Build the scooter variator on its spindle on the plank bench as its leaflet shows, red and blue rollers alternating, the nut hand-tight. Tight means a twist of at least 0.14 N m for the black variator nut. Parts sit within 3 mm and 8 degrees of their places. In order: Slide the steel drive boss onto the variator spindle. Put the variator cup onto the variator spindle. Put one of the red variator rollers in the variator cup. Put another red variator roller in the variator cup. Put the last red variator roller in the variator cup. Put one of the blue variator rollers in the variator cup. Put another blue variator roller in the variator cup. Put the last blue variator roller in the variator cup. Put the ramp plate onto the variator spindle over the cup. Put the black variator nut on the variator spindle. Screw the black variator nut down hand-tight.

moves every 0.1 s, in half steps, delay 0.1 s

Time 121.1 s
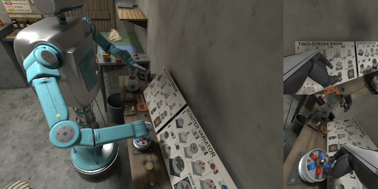C541 R518683364515599494536501593002t516534624i516558626m507545563e440617322 L511652453514567427402500481015t515474624i515431625m506456574e439633543

R500502500
R500500500499500498500
hold
hold
R498504501
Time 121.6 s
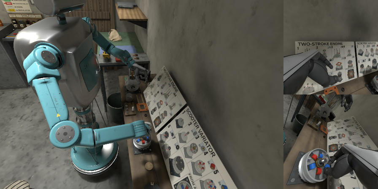C541 R518683364515599493536501593002t516534624i516558626m507545563e440617321 L511652453514567427402500481015t515474624i515431625m506456574e439633543

R498508501502500499500
R498510501t500510497
R500510500
R502508499500498500500
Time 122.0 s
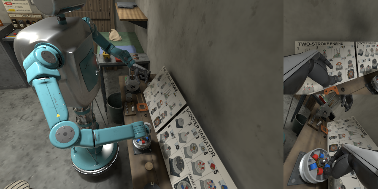C541 R518684364516599494536500593002t516534624i516558626m507545563e440618322 L511652453514567427402500481015t515474624i515431625m506456574e439633543

R500506500
hold
hold
hold
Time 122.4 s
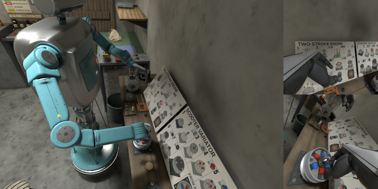C541 R518685364516599494535500594002t515534624i516558626m507545563e440619322 L511652453514567427402500481015t515474624i515431625m506456574e439633543

Rt500506498i501494498
Rt500501500i500499500
Rt500499500i500501500
Rt500498500i500501500
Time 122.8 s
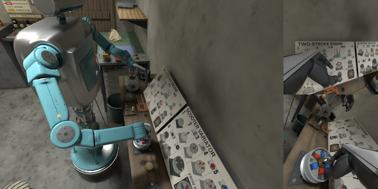C541 R518685364516599494535500594004t515533624i516559626m507545563e440619322 L511652453514567427402500481015t515474624i515431625m506456574e439633543

Rt500498500i500502500
Rt500498500i499503500
Rt500498500
Ri500502500
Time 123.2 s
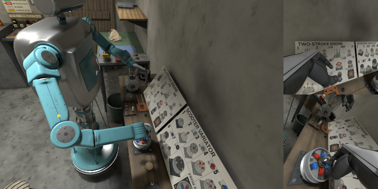C541 R518685364516599494535500594007t515531624i515562626m507545563e440619322 L511652453514567427402500481015t515474624i515431625m506456574e439633543

hold
hold
hold
hold
R500494500
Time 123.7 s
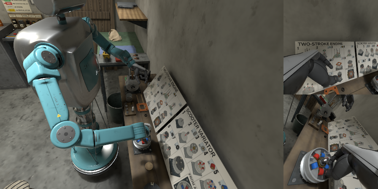C541 R518685364516599494535500594008t515530624i516562626m507545563e440619322 L511652453514567427402500481015t515474624i515431625m506456574e439633543

R498486501
R496476502501502502500i499501499m500500501
R494470500502506504500t500501500m500499505
R490466498504512509500m500497506
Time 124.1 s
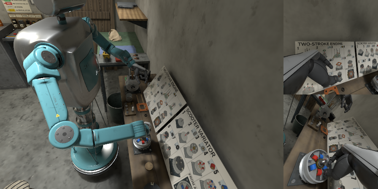C541 R517680365514599495538500592008t515530624i515563625m507544565e439617321 L511652453514567427402500481015t515474624i515431625m506456574e439633543

R487468495507516512500i500501500m499499507
R487472495508520514500
R485476495509522516500
R490482496506518515500m500500502
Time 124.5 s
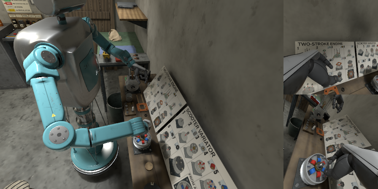C541 R514674364503600499551500586008t515531624i515564625m506543570e437614318 L511652453514567427402500481015t515474624i515431625m506456574e439633543

R492488497504512509500m500500502
Rm500500502
R499498498501502502500m500500502
hold
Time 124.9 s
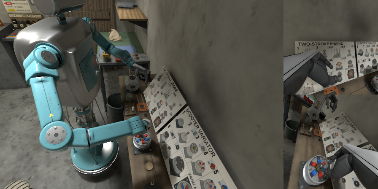C541 R513673363500600500554500584008t515531624i515564625m506543573e437613317 L511652453514567427402500481015t515474624i515431625m506456574e439633543

Rm500501502
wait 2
Rt500498501i499502501
Rt500490502i499512502
Rt500475503i499527502
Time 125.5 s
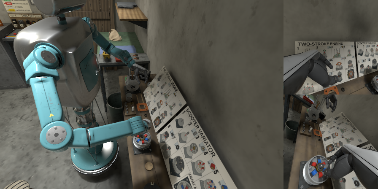C541 R513673363500600500554500584012t515528625i515567626m506544574e437613317 L511652453514567427402500481015t515474624i515431625m506456574e439633543

Rt500465500i499534499
Rt501467496i501529496
Ri501517496
hold
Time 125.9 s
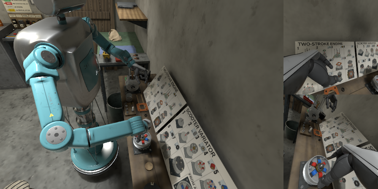C541 R513673363500600500554500584067t515491624i515603624m506544574e437613317 L511652453514567427402500481015t515474624i515431625m506456574e439633543

Rt500497499
hold
R502502495502504499500t499508501i500495501
R506504482502508499500t500514502i500489502
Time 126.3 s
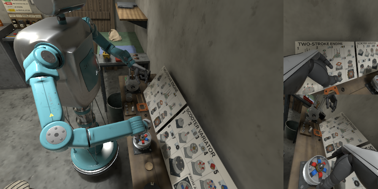C541 R513673363500600501555500583069t515490623i515605624m506544574e437613317 L511652453514567427402500481015t515474624i515431625m506456574e439633543

R511506463499518498500t500515499i500489501
R516510444499528498500t500513493i500488497e486488488
R517512432499534498500t500511487i500488491e484488487
R518512430501538497500t501511484i501487484e484490487
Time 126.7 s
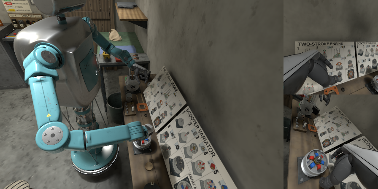C541 R516675353501600500569499572042t515509618i515587622m506544574e434611315 L511652453514567427402500481015t515474624i515431625m506456574e439633543

R515512433501540497500t501510488i501489485
R512512434500540500500i501490491
R510512440500540500500i500497497
R508514442502540499500t500504499i500497499
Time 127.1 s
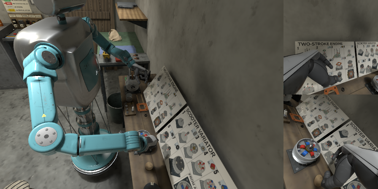C541 R519678338501600501589498546026t516518607i516575608m506544574e431610313 L511652453514567427402500481015t515474624i515431625m506456574e439633543

R507516443499540498500t500502499
R505518444500540500500t500504499i500496499m500500497
R504520446500540500500t500499500i500499500m500499500
R504524448500540500500t500501500i500498500m500500499
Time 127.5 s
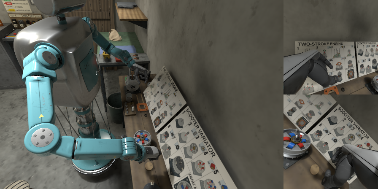C541 R520682326502600501598498519022t516521606i517572607m506543573e429610312 L511652453514567427402500481015t515474624i515431625m506456574e439633543

R504528448500540500500t500499501i500500501m500500502
R506532448500540500500i500499500m500500501
R506536446498540501500t501500500i500501500m500500501
R505542444498540501500
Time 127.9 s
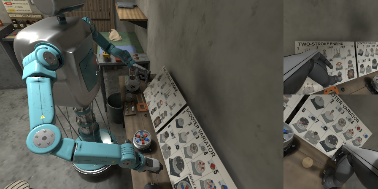C541 R521688317501600501600499494022t516521607i517572607m506543574e429614314 L511652453514567427402500481015t515474624i515431625m506456574e439633543

R507546443498540501500
R507548445500538500500
R506544452500532500500
R507532465498524501500
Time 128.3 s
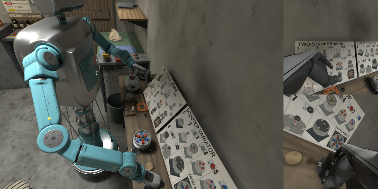C541 R522698305501600501595499468022t517521606i517573607m506543574e433619319 L511652453514567427402500481015t515474624i515431625m506456574e439633543

R504520479498514501500
hold
hold
hold
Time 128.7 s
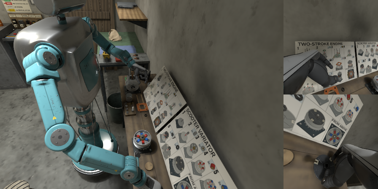C541 R523700303501600500593499462022t517521606i517573607m506543574e435621322 L511652453514567427402500481015t515474624i515431625m506456574e439633543

hold
hold
R504506498
R507514495501500502500
R509518496
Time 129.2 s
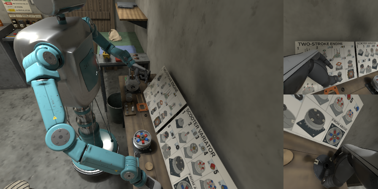C541 R523701302500600500593500462022t517521606i517573607m506543574e437621323 L511652453514567427402500481015t515474624i515431625m506456574e439633543

R509518496
R504518498498500501500
R501516497
R500514500
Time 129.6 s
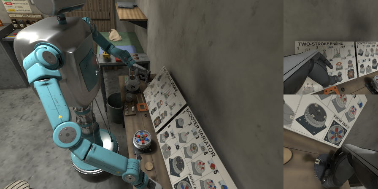C541 R524705302500600500592500462022t517521606i517573607m506543574e440623326 L511652453514567427402500481015t515474624i515431625m506456574e439633543

R500514500
R500512500
R502508499
R500504500
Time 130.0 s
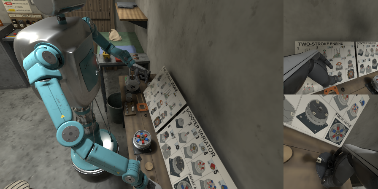C541 R525707302500600500592500462021t517521606i517572607m506543574e442624328 L511652453514567427402500481015t515474624i515431625m506456574e439633543

Ri500500501
hold
hold
Rt500505500i500496501
hold
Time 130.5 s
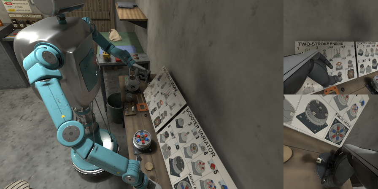C541 R525707302500600500592500462019t517523606i517570607m506543574e442624328 L511652453514567427402500481015t515474624i515431625m506456574e439633543

Ri500495500
Ri500495500
Rt500502500i500495500
Ri500496500
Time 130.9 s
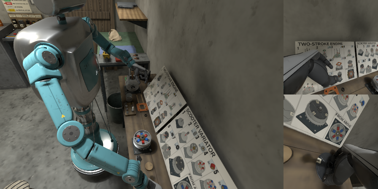C541 R525707302500600500592500462012t517527606i518565607m506543574e442624328 L511652453514567427402500481015t515474624i515431625m506456574e439633543

Rt500503500i500496500
Rt501503500i500500501
Rt500501500
Ri500498499m500500499
Rt500502498i501496498m500500497
hold
Rt501504499i501495499m500500497
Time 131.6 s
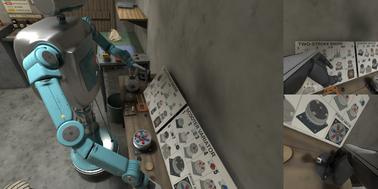C541 R525707302500600500592500462009t517529606i518564607m506543572e442624328 L511652453514567427402500481015t515474624i515431625m506456574e439633543

Rt500503499m500500497
Rm500500497
Rm500500497
Rm500500497
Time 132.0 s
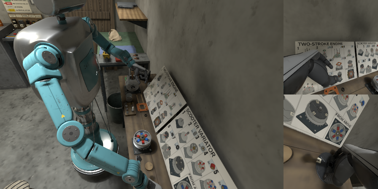C541 R525707302500600500592500462009t518529606i518564607m506543569e442624328 L511652453514567427402500481015t515474624i515431625m506456574e439633543

R498502501
R499496503m500500497
R499488507503500501500
R499472518504502500500
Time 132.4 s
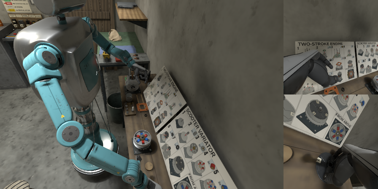C541 R524706302499600500592501462009t518530606i518564608m506543565e440623327 L511652453514567427402500481015t515474624i515431625m506456574e439633543

R497460534504504500500m500501498
R493450551507508501500
R490446565512510504500
R488442576515512505500e475482476
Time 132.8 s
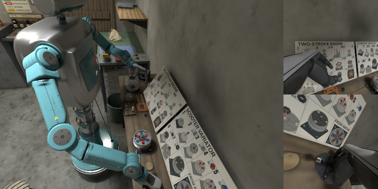C541 R523697312499600505590504458009t518530606i518564608m506544563e434621321 L511652453514567427402500481015t515474624i515431625m506456574e439633543

R486442582515514505500e481484480
R485440584514516503500e485488485
R483440585512516504500
R480444588508514503500
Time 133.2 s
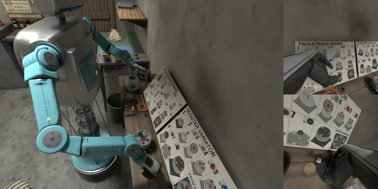C541 R520685330498599515585510448009t518530606i518564608m506544563e430619318 L511652453514567427402500481015t515474624i515431625m506456574e439633543

R479450591503514503500
R480458593499512503500
R482468592494510502500
R483482585492508501500
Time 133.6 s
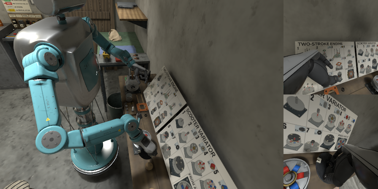C541 R515676348498599514580510441009t518530606i518564608m506544563e432622321 L511652453514567427402500481015t515474624i515431625m506456574e439633543

R487494573489508500500
R489504557487504501500
R492508544489502500500e520516526
R496512532491502499500
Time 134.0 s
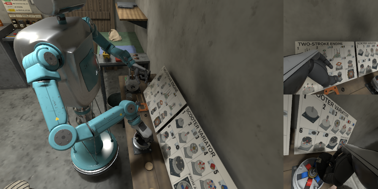C541 R513676360499600506578505437009t518530606i518564608m506544563e436627327 L511652453514567427402500481015t515474624i515431625m506456574e439633543

R497510525493502499500
R498510520494500500500
R499510518496500500500t500502499i501494497m500501499
R496508512496500500500
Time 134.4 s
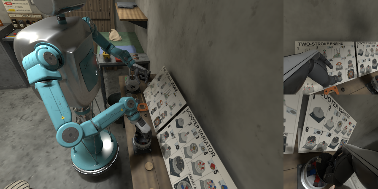C541 R513679365499600502577502437009t518530606i518564608m506545563e438629331 L511652453514567427402500481015t515474624i515431625m506456574e439633543

R498504510
R500502504
hold
hold
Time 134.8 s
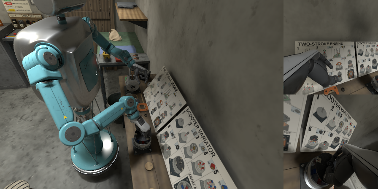C541 R512679366499600501577501437010t518530606i518564608m506545562e438630332 L511652453514567427402500481015t515474624i515431625m506456574e439633543

hold
hold
R498502501497498497500
R496506502496498495500
R496510502498498494500
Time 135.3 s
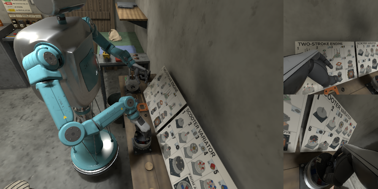C541 R512680366501600499578499437010t518530606i518563608m506545562e438630332 L511652453514567427402500481015t515474624i515431625m506456574e439633543

R498510501498498496500
R500510500
hold
R500502500
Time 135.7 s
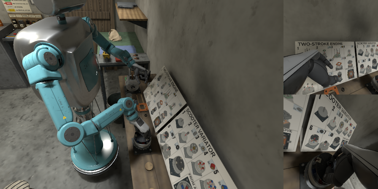C541 R512682366503600498578497438010t518530606i518563608m506545562e437631332 L511652453514567427402500481015t515474624i515431625m506456574e439633543

R500500500
hold
R500500500
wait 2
R500504500
R500510500
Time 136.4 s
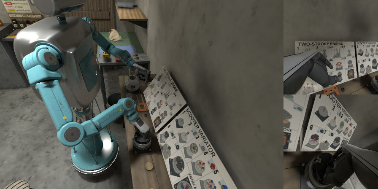C541 R512683366503600498578497438010t518530606i518563608m506545562e437631332 L511652453514567427402500481015t515474624i515431625m506456574e439633543

R500512500
R500512500
R500508500500494500500
R500504500500490500500
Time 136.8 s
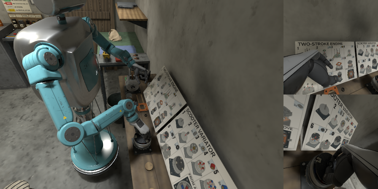C541 R512685366503600498580497440010t518530606i518563608m506545562e436632333 L511652453514567427402500481015t515474624i515431625m506456574e439633543

R500500500500504500500
R498500501500516500500
R500502500500504500500
R500502500500488500500
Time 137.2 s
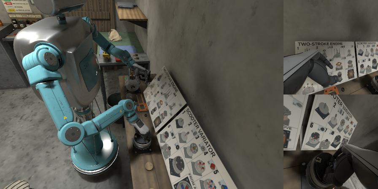C541 R512686366502600498577497437010t518529607i518563608m506545562e436633334 L511652453514567427402500481015t515474624i515431625m506456574e439633543

R500500500500496500500
R498500501500512500500
R501500502500504500500
R500500500500488500500e498490486
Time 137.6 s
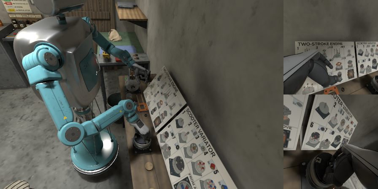C541 R512686366502600498577497437010t518529607i518563608m506545562e436633334 L511652453514567427402500481015t515474624i515431625m506456574e439633543

R500500500499494498500
R500500500500510500500
R501502502500508500500
R500502500500496500500
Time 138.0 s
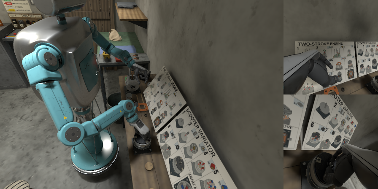C541 R512686366503600498577497437010t518529607i518563608m506545562e437632334 L511652453514567427402500481015t515474624i515431625m506456574e439633543

R497504499500490500500
R500504500500492500500
R500504500
hold
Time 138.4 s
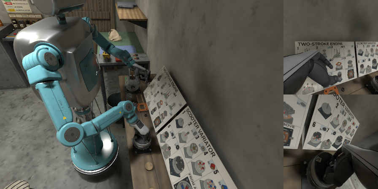C541 R512687366503600498580497440010t518529607i518563608m506545562e436632333 L511652453514567427402500481015t515474624i515431625m506456574e439633543

hold
hold
Rt499501499i500497498
Rt501500500i500499500
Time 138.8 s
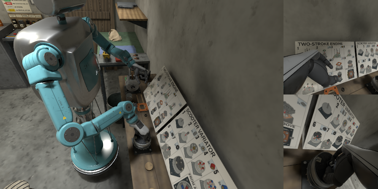C541 R512687366503600498580497440010t518529607i518564608m506545562e436632333 L511652453514567427402500481015t515474624i515431625m506456574e439633543

Rt500499500i500501500
Rt500498500i500502500
Rt499497500i500502500
Rt499497500i500503500
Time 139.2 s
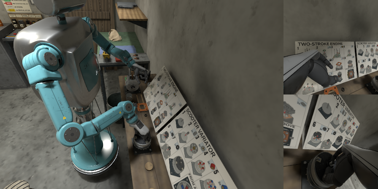C541 R512687366503600498580497440014t518527607i518566608m506545562e436632333 L511652453514567427402500481015t515474624i515431625m506456574e439633543

Rt499494501i499506500m500499504
Rt499496500m500498507
Rm500499508
Rm500499507
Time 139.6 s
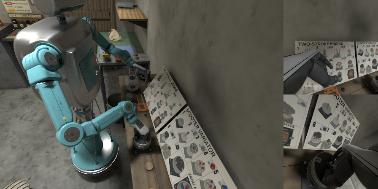C541 R512687366503600498580497440020t517522607i517571608m506544569e436632333 L511652453514567427402500481015t515474624i515431625m506456574e439633543

Rm500500505
hold
Rm500500502
hold
R500496500
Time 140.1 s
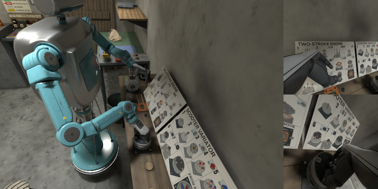C541 R512687366503600498580497440020t517522607i517571608m506543574e436632333 L511652453514567427402500481015t515474624i515431625m506456574e439633543

R500490500
R500476500
R500458500
R500452500
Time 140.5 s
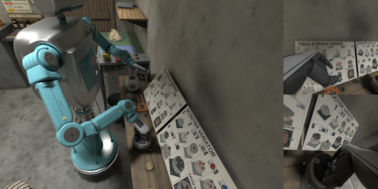C541 R512682366503600498580497440020t517522607i517571608m506543574e436631332 L511652453514567427402500481015t515474624i515431625m506456574e439633543

R500458500
R500472500
hold
hold
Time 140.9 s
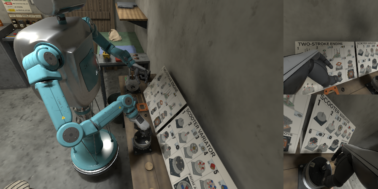C541 R512676366503600498580497440020t517522607i517571608m506543574e437629330 L511652453514567427402500481015t515474624i515431625m506456574e439633543

hold
Rt500499501i500501502
Rt501495508i499508510
Rt502483516i498521516
Rt500473516i499527514
Rt500473509i500522506
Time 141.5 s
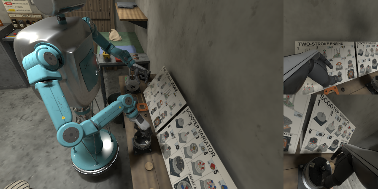C541 R512676366503600498580497440046t518507622i515592624m506543574e437629331 L511652453514567427402500481015t515474624i515431625m506456574e439633543

Rt499481501
Rt498491498i501505498
hold
Ri500504499
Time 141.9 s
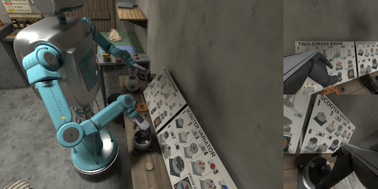C541 R512676366503600498580497440069t516489623i516602625m506543574e437629331 L511652453514567427402500481015t515474624i515431625m506456574e439633543

Rt499499500
hold
hold
hold
